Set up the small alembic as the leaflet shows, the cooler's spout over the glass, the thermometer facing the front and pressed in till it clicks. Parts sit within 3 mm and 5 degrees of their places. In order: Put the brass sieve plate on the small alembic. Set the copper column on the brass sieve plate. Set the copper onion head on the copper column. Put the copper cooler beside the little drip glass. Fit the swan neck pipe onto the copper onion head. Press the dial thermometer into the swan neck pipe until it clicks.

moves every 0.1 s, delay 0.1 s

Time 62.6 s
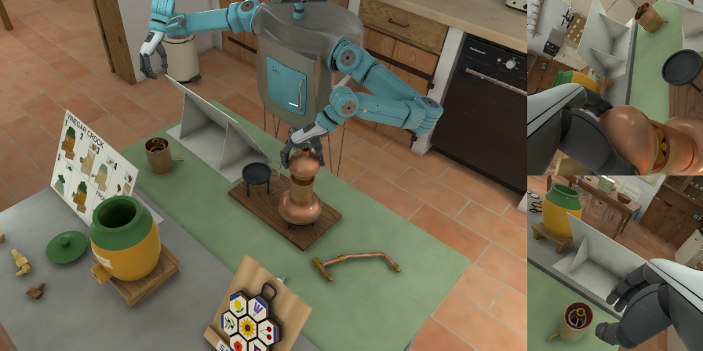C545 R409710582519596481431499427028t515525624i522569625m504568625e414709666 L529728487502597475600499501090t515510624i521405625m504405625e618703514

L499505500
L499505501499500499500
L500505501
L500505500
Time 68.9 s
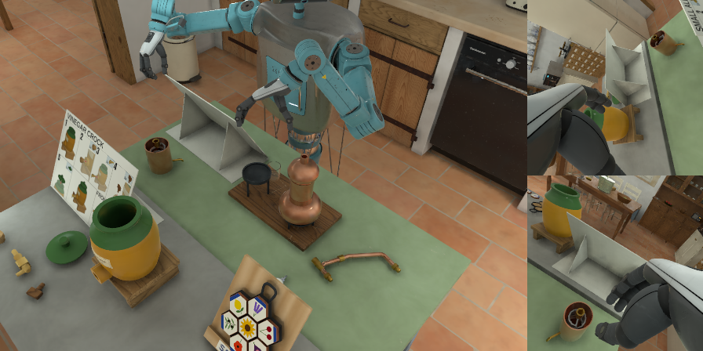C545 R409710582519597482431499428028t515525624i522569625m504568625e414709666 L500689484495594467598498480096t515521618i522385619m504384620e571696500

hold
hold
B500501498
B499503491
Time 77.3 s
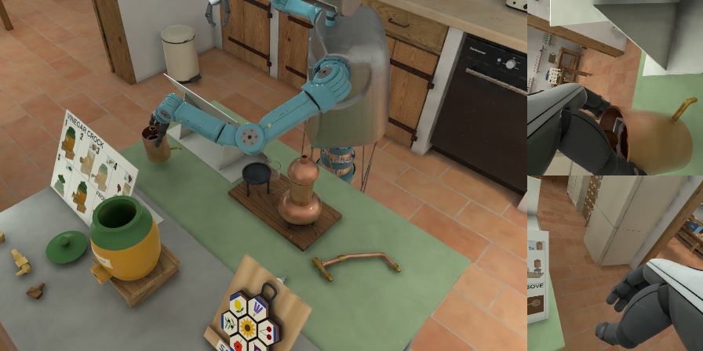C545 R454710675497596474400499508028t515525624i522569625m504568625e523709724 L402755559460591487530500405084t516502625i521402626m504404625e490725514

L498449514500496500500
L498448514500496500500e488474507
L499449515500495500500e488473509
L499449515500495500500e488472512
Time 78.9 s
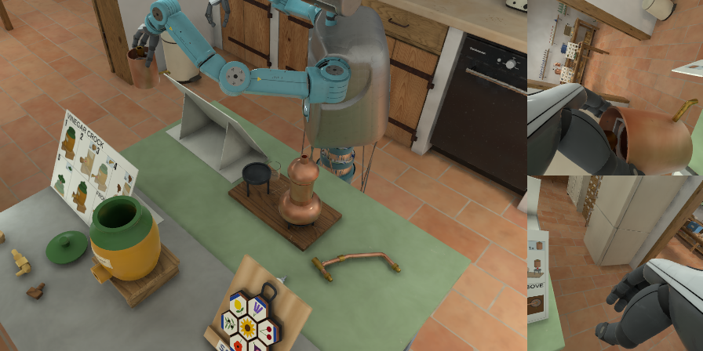C545 R454710675497596474400499508028t515525624i522569625m504568625e523709724 L400692577463591479550500413084t515502625i521402626m504404625e478686535

B498501500
B494504500
B487508501
B479513501
B471517501
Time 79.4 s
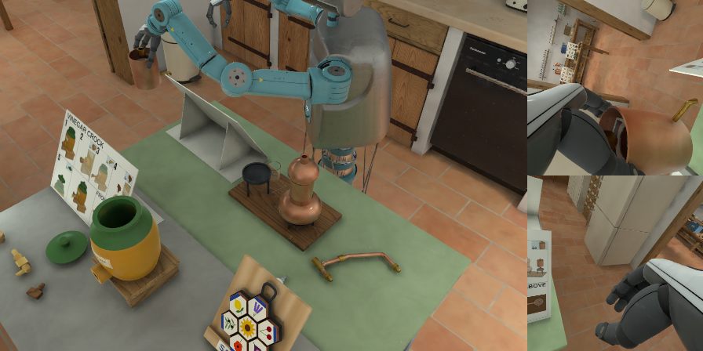C545 R457710673497596474400500508028t515525624i522569625m504568625e526709722 L402692575463591479550500413084t515502625i521402626m504404625e481686533

B465521501
B459524502
B455527502
B451530502
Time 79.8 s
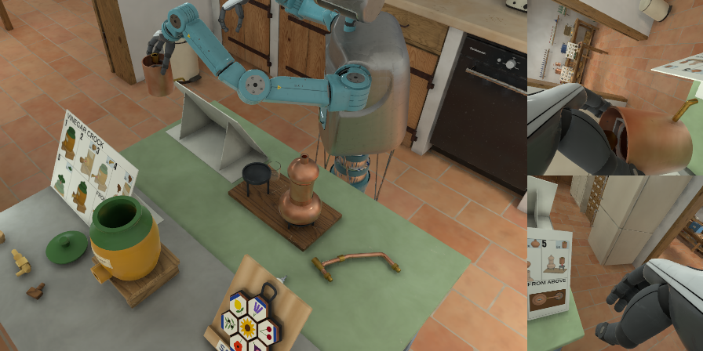C545 R471710662497596474400500508028t515525624i522569625m504568625e539709711 L417692564463591479550500413084t515502625i521402626m504404625e495686522

B447532502
Li500509502 B444534502
B442535502
B441536502
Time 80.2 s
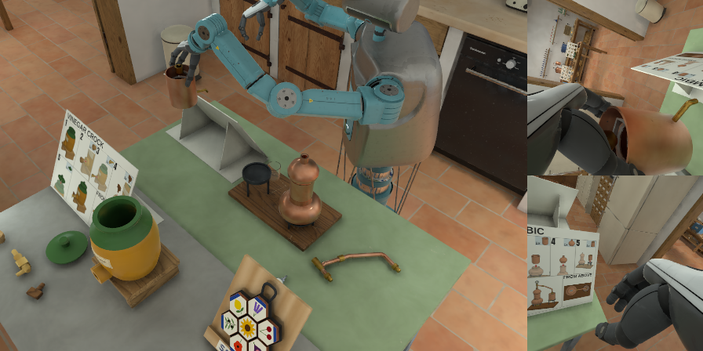C545 R492710645498596474400499507028t515525624i522569625m504568625e560709695 L439692547463591479551500414084t515502625i521402626m504404625e517686506

B441535502
B442535502
B444534502
B446532502
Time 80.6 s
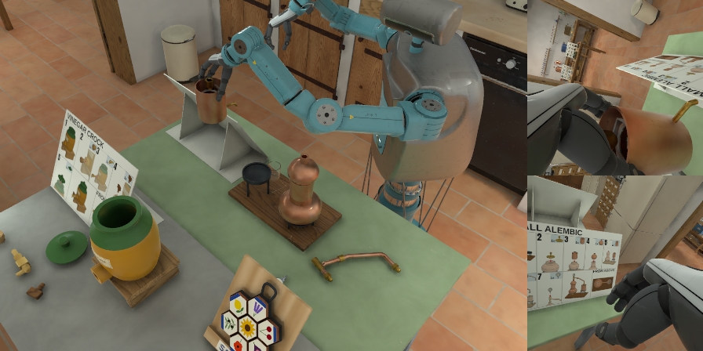C545 R520710624498596474400499506028t515525624i522569625m504568625e590709672 L467692526463590479551500414084t515502625i521400626m504404625e549686483

B450530502
B454528502
B459525501
B465521501
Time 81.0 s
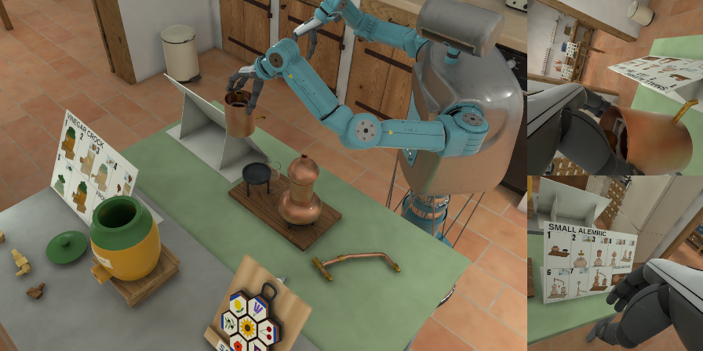C545 R538710611498597474400499506028t515525624i522569625m504568625e605709661 L486691512463590478552500414084t515502625i521401626m504404625e565686471

B472517501
B478513501
B485509501
B492505500
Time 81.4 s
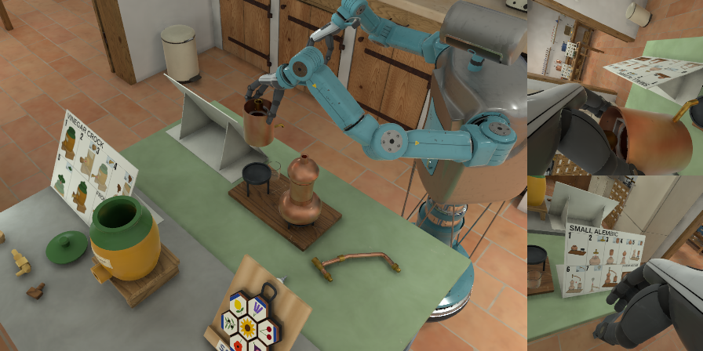C545 R551710601498597474400499506028t515525624i522569625m504568625e619709651 L500692502463590478552500415084t515502625i521401626m504404625e579686461

hold
Lt501476501i498510502m501510500
hold
hold
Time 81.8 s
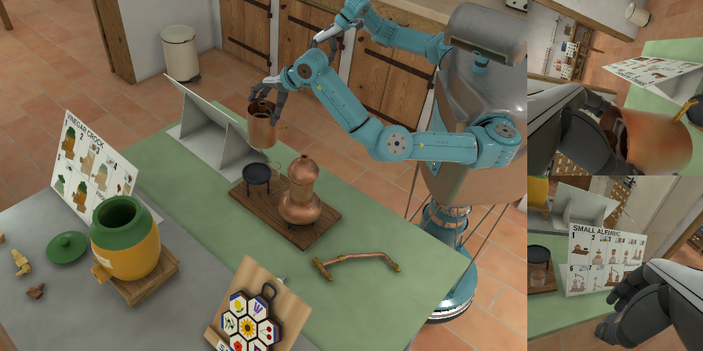C545 R552710600498596474400499506028t515525624i522569625m504568625e619709651 L500692501464591478552500414084t515502625i521400626m504404625e579686461

hold
hold
hold
L501510502500498500500
L500521506500495500500
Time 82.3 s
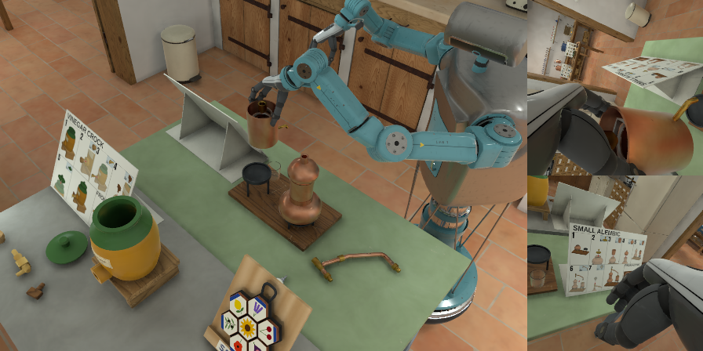C545 R552710600498596474400499506028t515525624i522569625m504568625e619709651 L500692501463591478552500414084t516502625i520401626m505404626e579686461

L496533513500493500500
L492539519500491501500
L492544525499491501500
L494544527500492501500
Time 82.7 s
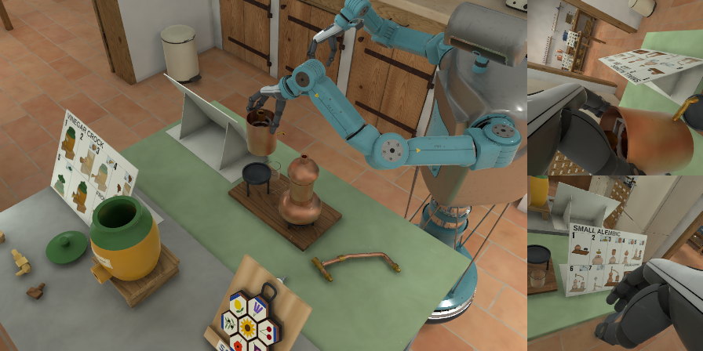C545 R552710600498597474400499506028t515525624i522569625m504568625e619709651 L498707507466590474561500421084t516502625i520401626m505404626e579697464

L495545527500493501500
L495545525500493501500t499476501i500509502
L496544523500493500500
L497542520499494500500
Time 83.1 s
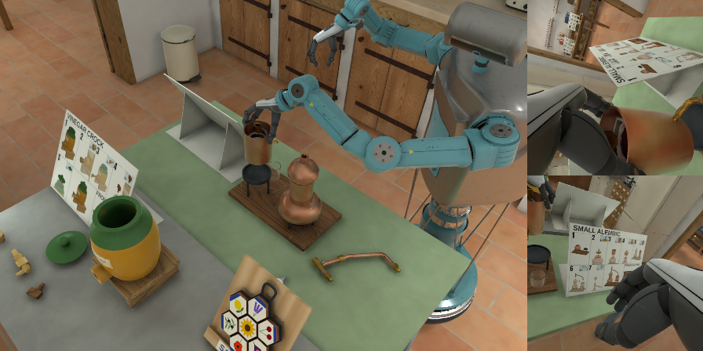C545 R552710600498597474400499506028t515525624i522569625m504568625e619709651 L496726518468590470570501428084t516502625i521400626m505404626e579706472

L498534513499496501500
L499524507500498501500
L500512502
hold
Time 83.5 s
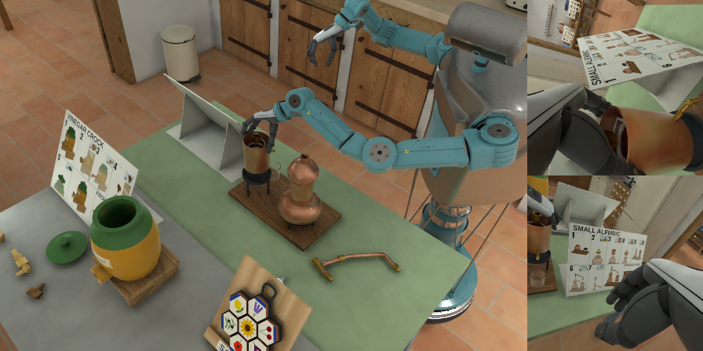C545 R552710600498597474400499506028t515525624i522569625m504568625e619709651 L495739522470590468573501432085t516502625i521400626m505404626e580711476

hold
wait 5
L500499500
L500502500
L500504501
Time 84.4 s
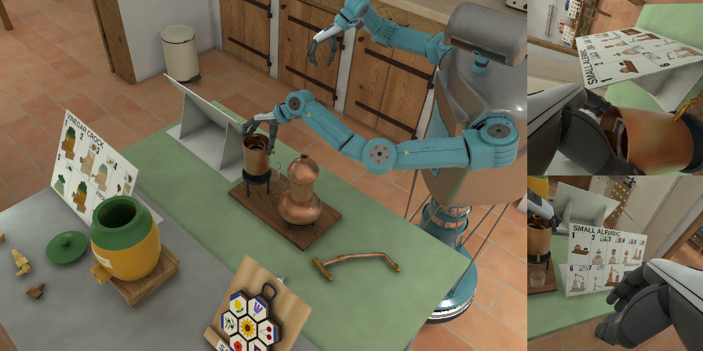C545 R552710600498596474400499506028t515525624i522569625m504568625e619709651 L495740522469590468573501432085t516502625i521400626m505404626e580711476

L501505501
L500505501
L500505500
L500505500
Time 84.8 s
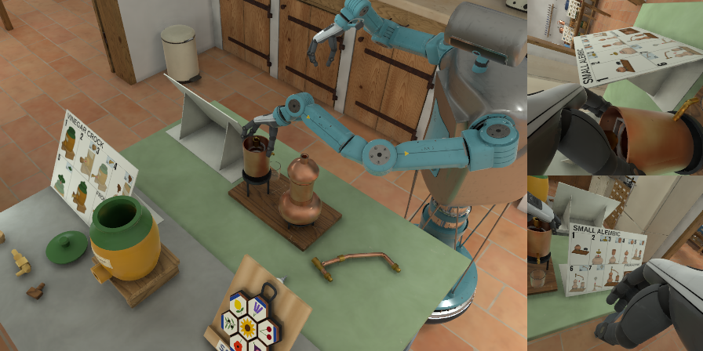C545 R552710600498596474400499506028t515525624i522569625m504568625e619709651 L495743523469590468573501432085t516502625i521400626m505404626e581712476

L500505500
L500505500
L501505500
L501504500
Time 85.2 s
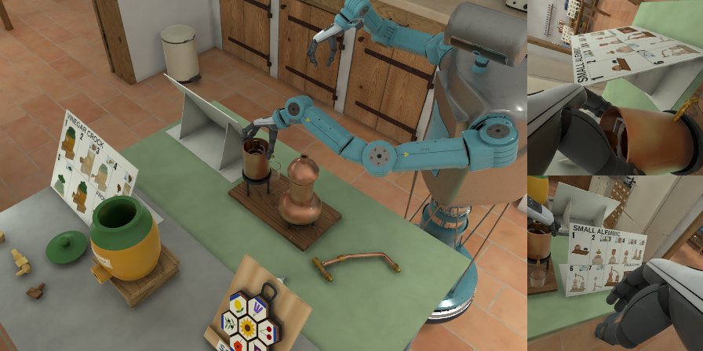C545 R552710600498596474400499506028t515525624i522569625m504568625e619709651 L495745523469590468573501432085t516502625i521400626m505404626e581713476

L500504500
L500504500
L500505501
L500504501
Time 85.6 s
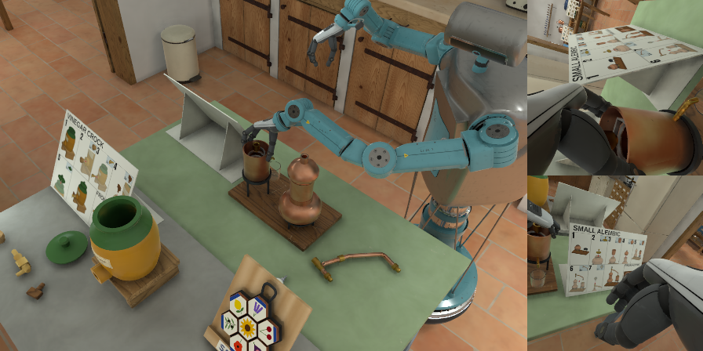C545 R552710600498596474400499506028t515525624i522569625m504568625e619709651 L495747522469590468573501432085t516502625i521400626m505404626e581714476

hold
L501500500
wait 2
L500500500t499480501i500508502m499509501
Lt500492501i500503501m500504500
Lt500501500i500501500m501500500
Lt500501500i499500500m501499500
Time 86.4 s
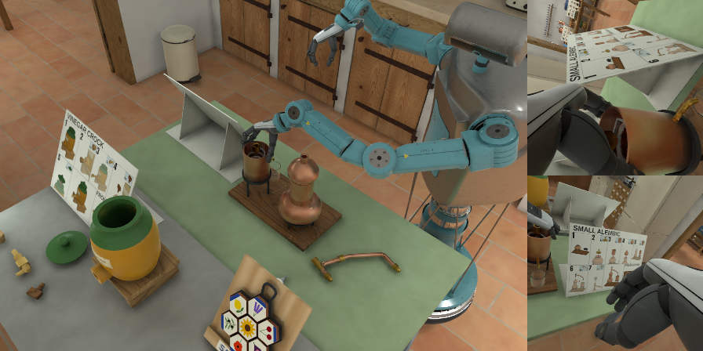C545 R552710600498596474400499506028t515525624i522569625m504568625e619709651 L495748523469590468573501432088t515505624i521399626m505404626e581715476

Lt500501501i500499500m500498500
Lt500500501i500498500m500497500
Lt501502500i500495498m500494500
Lt501505498i500491495m500491499
Lt501506498i500492496m499493499
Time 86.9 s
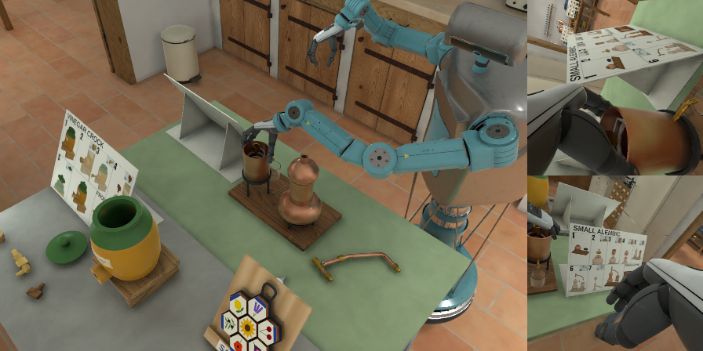C545 R552710600498596474400499506028t515525624i522569625m504568625e619709651 L495748522469590468573501432096t515509624i521395624m505399626e581715476

Li500497498m499496499
Lt500502499i500501501
L502495502i500503503
L504488504t500499500
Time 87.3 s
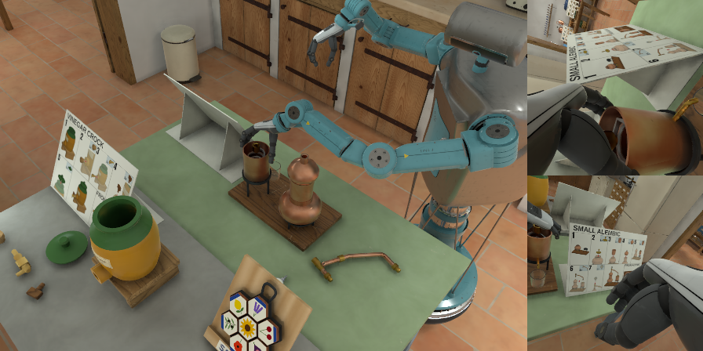C545 R552710600498596474400499506028t515525624i522569625m504568625e619709651 L495748523469590468573501432096t516514622i521391622m504393625e581715476

L506481507
L508479508e497489500
L507480508
L505484505
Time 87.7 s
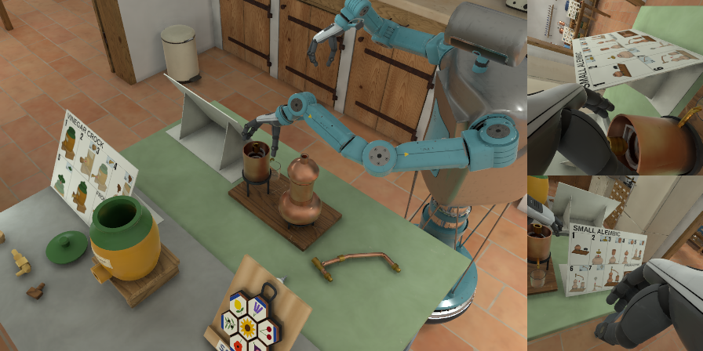C545 R552710600498596474400499506028t515525624i522569625m504568625e619709651 L498742525469590468573501432096t515513622i521393623m504393625e581712476

L503490503
L501496501
hold
hold
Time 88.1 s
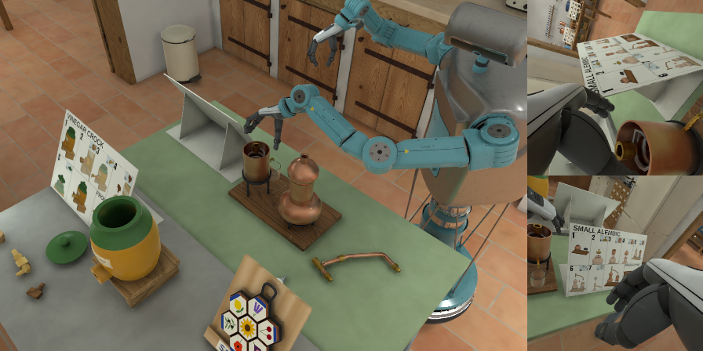C545 R552710600498596474400499506028t515525624i522569625m504568625e619709651 L499737527469590468573501432096t516513622i521393623m504393625e580710476

hold
hold
L500501500
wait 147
L502489501501501499500t499489502i500502501m500503500
L506477502501502499500t499483502i500508502m500509500
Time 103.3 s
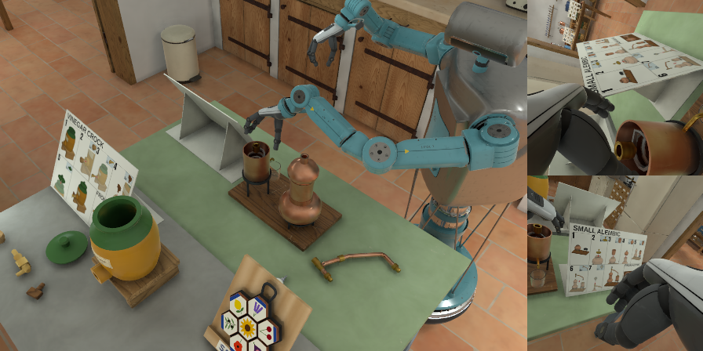C545 R552710600498596474400499506028t515525624i522569625m504568625e619709651 L499737527470590468573501432096t516512622i521393624m504393625e580710476

L510463497502503498500t500482502i500511502m500511501
L515456490503504497500t500486500i500509500m500513500
L518457479503504497500t500488500i500510500m500512500
L520462469503504496500t500495500i500511500m500512500
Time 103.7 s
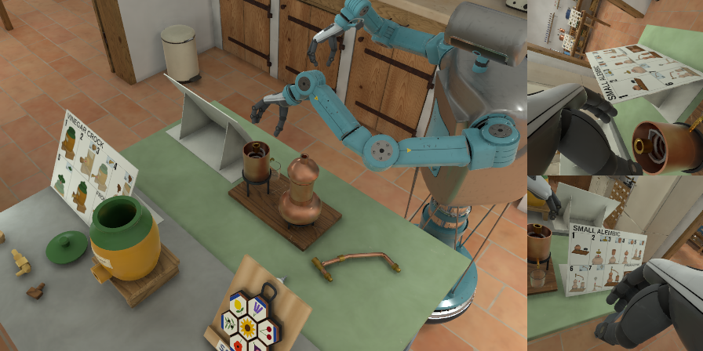C545 R552710600498596474400499506028t515525624i522569625m504568625e619709651 L504722524471592473570501428070t515492624i521405625m504407625e579705473

L521469461503504496500t500494500i500513500m500512500
L522474457503504496500i500512500m500506500
L523480454502505496500i500505500m500505500
L524483452502505496500t500501500i501500500m500501500
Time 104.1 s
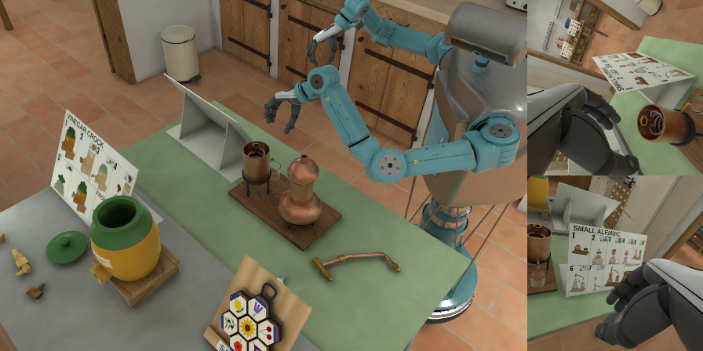C545 R552710600498596474400499506028t515525624i522569625m504568625e620709651 L514708506474594479564501423049t515485624i521421625m504420625e581704455

L526487452503504495500t500495500i500503500m500503500
L527489453503504495500t500499500i500502500e514501460
L528491453503505495500t500494499i500505499m500503499
L529495453502505495500t500501500i500501500m500501500
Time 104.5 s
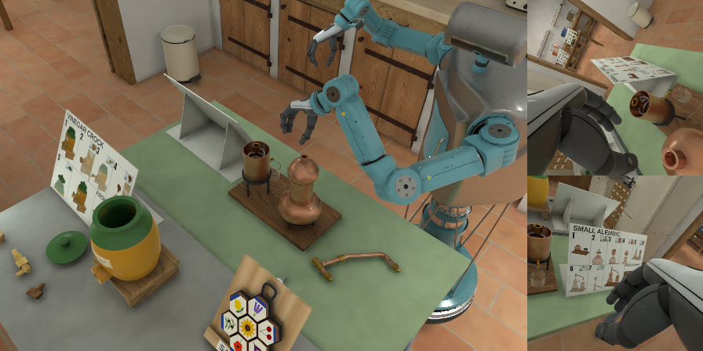C545 R552710600498596474400499506028t515525624i522569625m504568625e620709651 L526703487478596485559501419044t515482624i521423625m504423625e586705438

L529502453502505495500
L529508454503504495500
L527516455503504495500
L525523457502505495500
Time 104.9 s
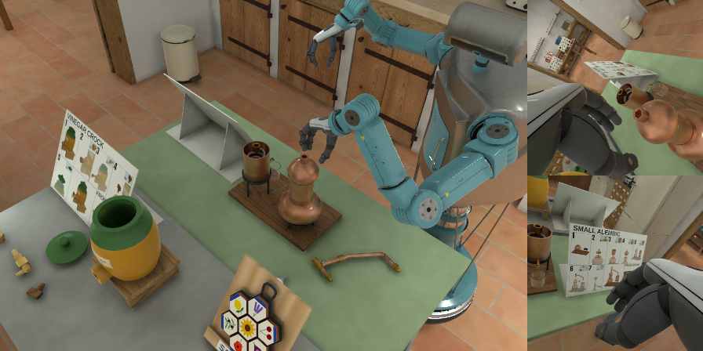C545 R552710600498596474400499506028t515525624i522569625m504568625e620709651 L538706468482598490554501416045t515483624i521423625m504423625e597709423

L522531460502505495500
L520537464502505495500
L517542470502504495500
L515546476502504495500
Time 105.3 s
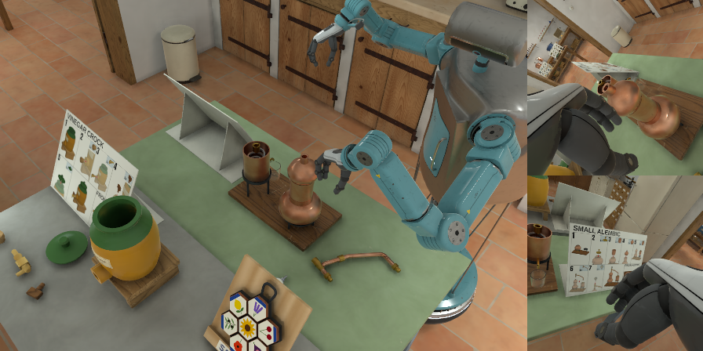C545 R552710600498596474400499506028t515525624i522569625m504568625e620709651 L546718454487599494548501412045t515483624i521423625m504423625e608715414

L513550481501504496500
L511552485501504496500
L510553490502504496500
L510553494502504496500
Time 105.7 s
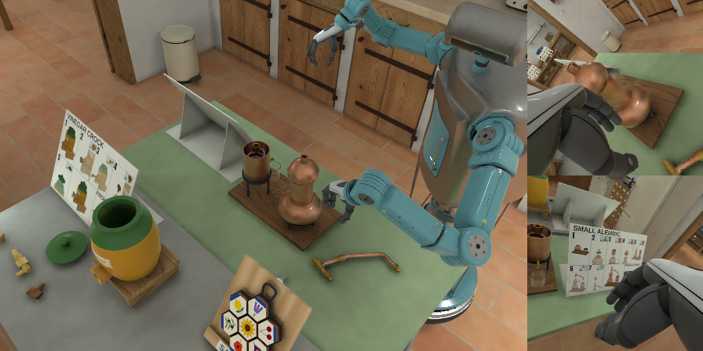C545 R552710600498596474400499506028t515525624i522569625m504568625e620709651 L552742447493600497542500409045t515483624i521423625m504423625e624724407

L510553497501504496500
L509553499501504496500
L508552501501504497500
L507549502501503497500
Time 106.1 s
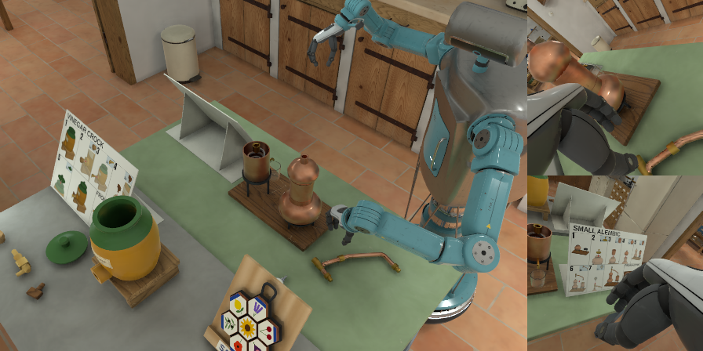C545 R552710600498596474400499506028t515525624i522569625m504568625e620709651 L556761446498600500537500407045t515483624i521423625m504423625e629729407

L506539503
L504527503
L502514502
hold
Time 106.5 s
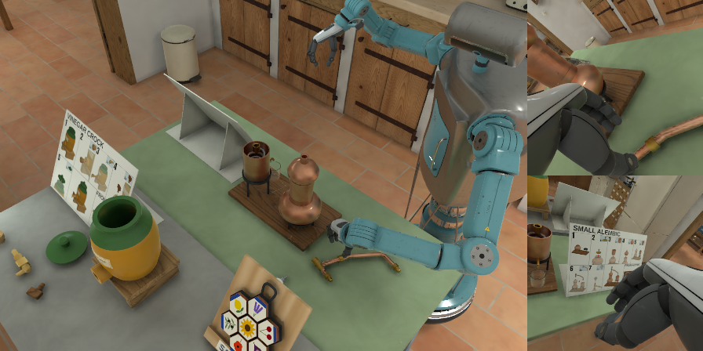C545 R552710600498596474400499506028t515525624i522569625m504568625e619709651 L558776447500600500535500406045t515483624i521423625m504423625e632735410

hold
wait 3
L499499500
hold
hold
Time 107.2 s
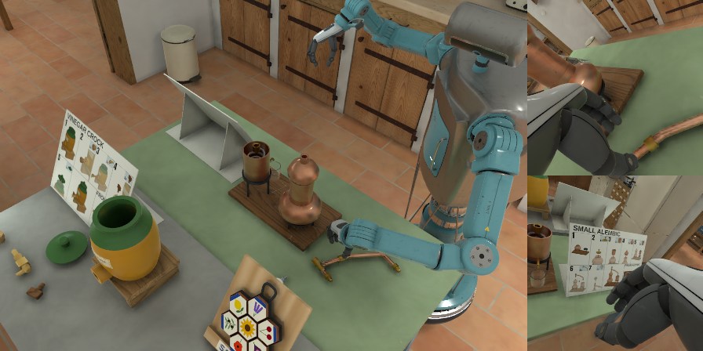C545 R552710600498596474400499506028t515525624i522569625m504568625e619709651 L558776447500600500535500406045t515483624i521423625m504423625e632735410

hold
L503509502t500495500i500505500m500505500
L505519503
L506524504500501500500t500495500i500505500m500505500
L505524504t500497500m500501500
